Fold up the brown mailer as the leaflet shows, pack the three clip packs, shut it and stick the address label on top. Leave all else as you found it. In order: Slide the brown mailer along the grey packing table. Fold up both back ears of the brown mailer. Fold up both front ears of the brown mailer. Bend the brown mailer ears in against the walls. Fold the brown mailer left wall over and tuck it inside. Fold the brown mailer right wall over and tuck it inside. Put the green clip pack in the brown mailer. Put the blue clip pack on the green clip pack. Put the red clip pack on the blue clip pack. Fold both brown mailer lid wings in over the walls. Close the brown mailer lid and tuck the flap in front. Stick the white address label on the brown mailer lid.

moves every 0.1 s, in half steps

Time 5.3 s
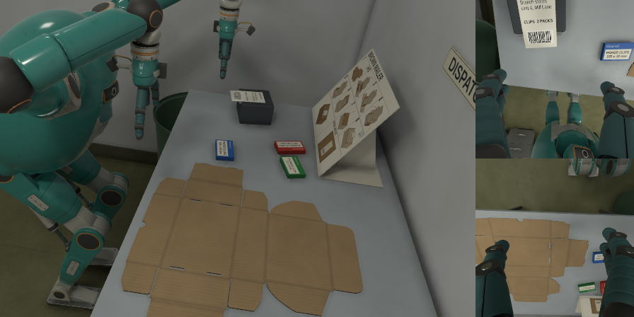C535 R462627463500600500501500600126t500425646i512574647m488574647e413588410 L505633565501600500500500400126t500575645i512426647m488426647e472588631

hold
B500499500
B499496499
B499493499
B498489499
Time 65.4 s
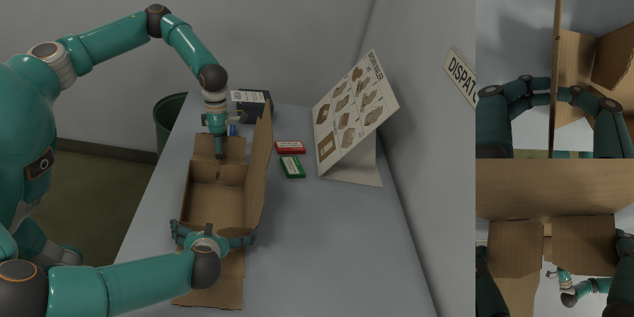C535 R506675421506551586400502506126t500404631i512581642m488586639e445618331 L509671494518598496500496400000t500504626i512489629m488489628e454603556

L500462470512500492500t500491494i500512494m500511495
Rm500499501 L499464466512500492500
L499468463515502492500i500512493
L498472460518502492500
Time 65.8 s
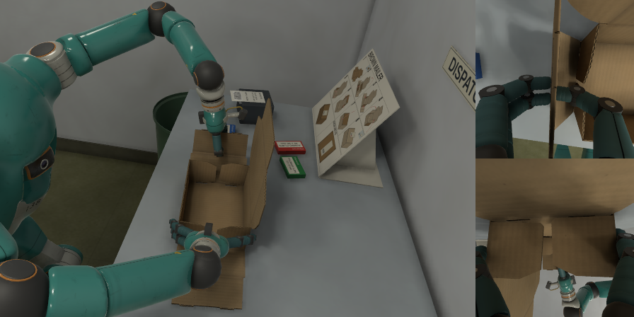C535 R506675421506551586400502506126t500404631i512582642m488588638e445618331 L509664487523597506499507400000t500505626i512489630m488489629e458599549

Ri500497501 L500476459522500493500
L501482455528500493500t500490493i500513492m500511495
Ri500498501 L501488452534502493500
L500492456532502492500
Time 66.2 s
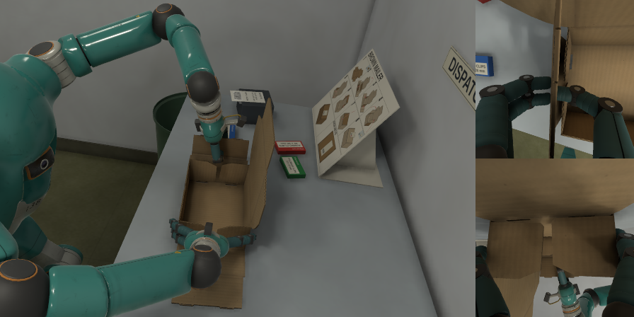C535 R506675422506551586400502506126t500404631i512582642m488588638e445618331 L509660478527592527500528404000t500505627i512489630m488489629e465595534

L499494469525502493500
L499496483517502497500
L500498492
hold
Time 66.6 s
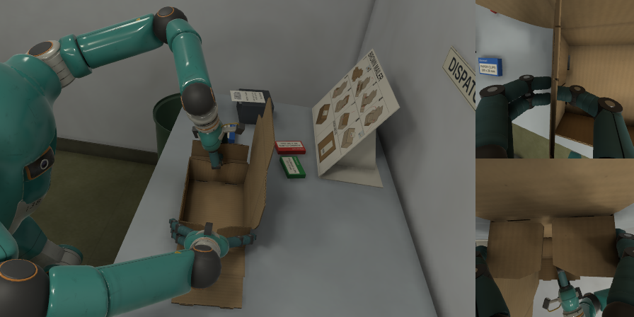C535 R506675422506551586400502506126t500404631i512582642m488588638e445618331 L509659475529589536500538407000t500505627i512490630m488489629e467594524

hold
R502500504t500502501i500499501m500499501 L501498501492500500500t500494496i500507496m500506498
R502498507t500501500i500500501m500500501 L503496506480500501500t500500499i500501500m500501500
R502496510t500499499i500501499m500501499 L502494513462498503500t500502500i500498500m500499500e477502572
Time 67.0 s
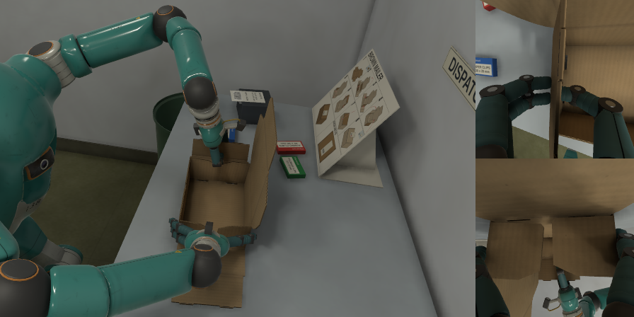C535 R506674422506551586400502506126t500403630i512584642m488590638e445618332 L509659476528592527499528404000t500506627i512489630m488489629e466594527

R503494508 L501492523449498505500t500503500i500497500m500497500
R503496506 L502486540441500508500t500503500i500496500m500496500
R502498504 L504482558438502511500t500510500i500492500m500492500
L502478578440502512500t500520502i500485500m500484500
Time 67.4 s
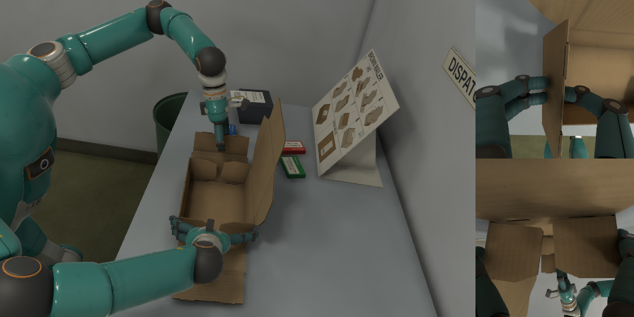C535 R506674423506551586400502506126t500402629i512585640m488591636e446618332 L509656485522596485499485401013t500513628i512483630m488482630e456598551

Rt500503502i500498501m500498501 L501478591441502514500t500521502i500484500m500482502
Rt500505503i500496502m500495502 L502486600442502512500t500515502m500488501
Rt500508505i500493503m500493504 L503498603444504511500i500494500m500496500
Rt500508506i500492504m500493504 L502518598451506509500t500503501
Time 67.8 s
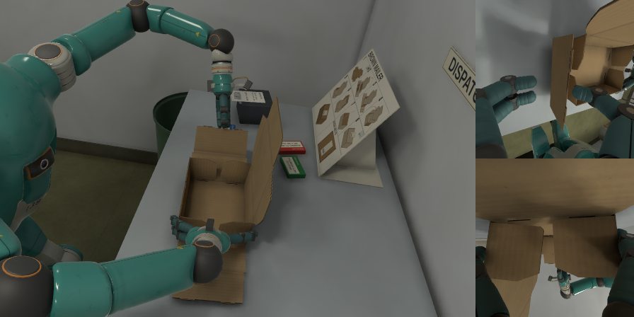C535 R506674423506551586400502506126t500404631i512583641m488588637e446618332 L509654506513583446500446416045t500531630i512470631m488469631e438606571

Rt500510506i500491504m500493504 L502538583461506507500e463522528
Ri500492504 L500560550476504505500t500500499m500501500e486516512
Rt500506504i500494503m500497502 L501572514489502503500t500500499
Rt500502502i500497502m500499501 L501570482
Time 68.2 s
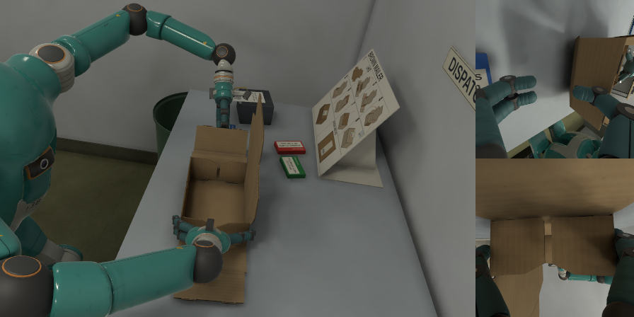C535 R506674423506551586400502506126t500408633i512580643m488584640e446618332 L509667514509574433500433426045t500532629i512470631m488469631e433610575

Rt500501501i500498501m500501500 L500556462496498499500
Rt500499500i500499500m500502499 L498532446490496496500
Rt500499499i500499500m500502499 L498510441483494495500
Ri500499500 L500494438477490492500
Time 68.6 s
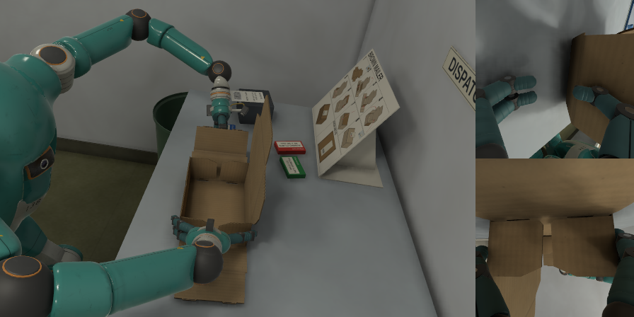C535 R506674423506551586400502506126t500405632i512581642m488587638e446618332 L509672504513569429500428431045t500532629i512469631m488470631e436614574

Ri500500501m500501500 L500484438473488491500
Rt500501501i500500501 L500478438473486488500
Rt500503502i500498501m500499501 L500478435475486488500
Rt500502502 L500480432483490492500
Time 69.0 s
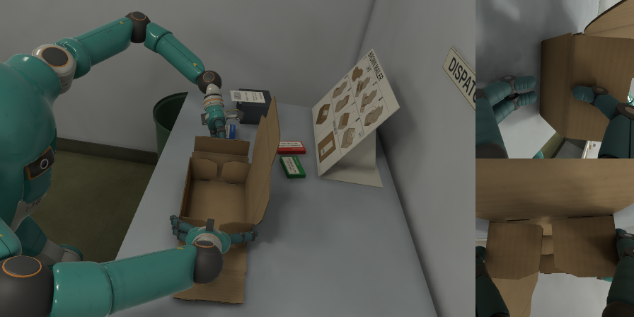C535 R506674423506551586400502506126t500403630i512583642m488589637e446618332 L510668488526551418500415447045t500531629i512469631m488470631e435616575

Ri500497501m500498501 L500484432494492495500
Rt500502502i500499501 L500492438513496498500t500500501e533472473
Rt500502501i500499500 L499500445530498500500
R500498503500498500500m500499500 L498510455544500500500
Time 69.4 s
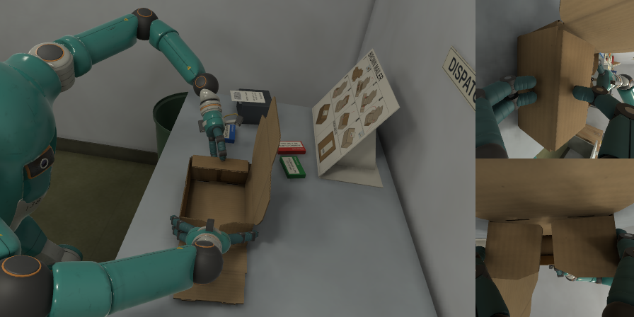C535 R506674423506551586400502506126t500402630i512583641m488589637e446617332 L510666476529560426500422437045t500532629i512469631m488469630e441611570

L499520472551500501500
Rt500504503m500498501 L501518482543500501500t500500501
Rt500508506i500496503m500496503 L502516489528500499500
Rt500511508i500493504m500492505 L500512494514500499500
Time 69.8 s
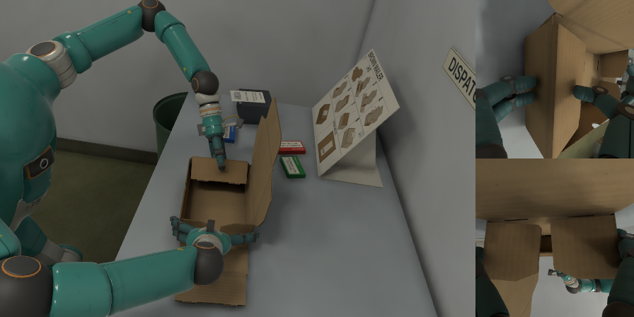C535 R507674423506551586400502506126t500402629i512583641m488590637e446618332 L510669473529577444499441419047t500532630i512469631m488467630e448601561

Rt500515510i500489505m500489506 L500508497
Rt500512508i500490504m500491505 Li500501500
Rt500508505i500495502m500496502 Lt500498499i500503499m500504500
Rt500505503i500498501m500501499
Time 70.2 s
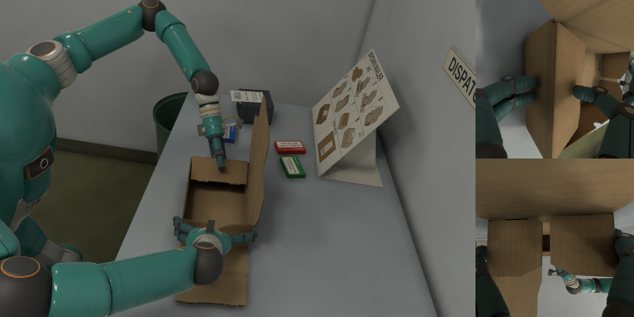C535 R507674422506551586400502506126t500405632i512579643m488584640e446617332 L510669473529578445499442418047t500532630i512470630m488467630e449600561

Rt500503502i500500501m500503498
Rt500502502i500501500m500503498 L500508497507500501500
Ri500499500m500502499 L498514493527500500500
Rt500503502 L500522492543500501500t500498500e534460439
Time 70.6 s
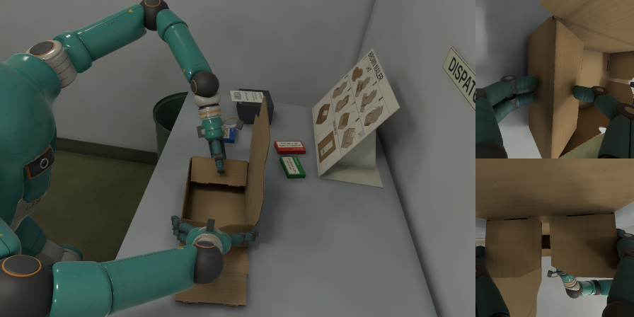C535 R507674423506551586400502506126t500403631i512582642m488588637e446617332 L510670473529585455499453412045t500531629i512471630m488468630e451598558

Rt500503502i500498501 L500526494547500500500
L501526499547498500500
Rt500505504i500498502m500498502 L501522501541498497500
Rt500506504i500496502m500497502 L500520506537498493500t500497499i500504500m500504500
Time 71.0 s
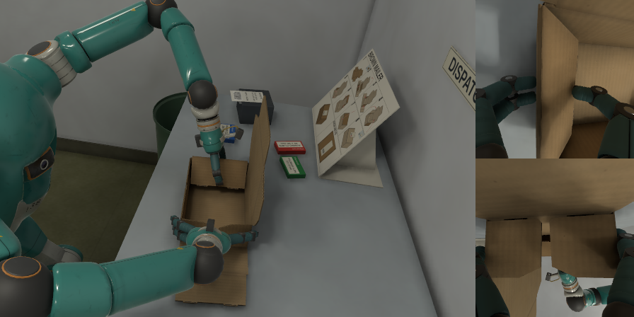C535 R507674423506551586400502506126t500403631i512582642m488588637e446618332 L510675473531594483500482402043t500530629i512471630m488470630e458591543

Rm500498502 L500516506534498490500
Rt500504503i500497501m500499501 L500514508531498488500t500496499i500505499m500504499
Rt500503502i500499501 L502512507525500482500t500496499i500505499m500504499
Rt500502501i500499500m500499500 L500512508519500477500t500496500i500505499m500504499
